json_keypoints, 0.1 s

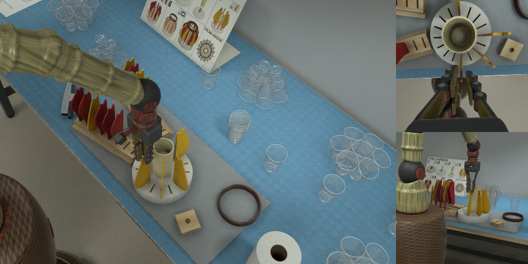R 521 10 1055, 0 0 -100, 31 -95 0, 14. Base. Camera 293 -598 2096, 32 49 -81, 90 -44 9
{"arm": {"points": [521.6, 10.1, 1175.1, 516.1, 26.4, 1055.1, 526.8, -5.8, 1055.1]}, "base": [0.0, 0.0, 0.000]}

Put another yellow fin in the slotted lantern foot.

{"arm": {"points": [524.9, 18.3, 1210.6, 519.2, 34.5, 1090.6, 529.9, 2.3, 1090.5]}}
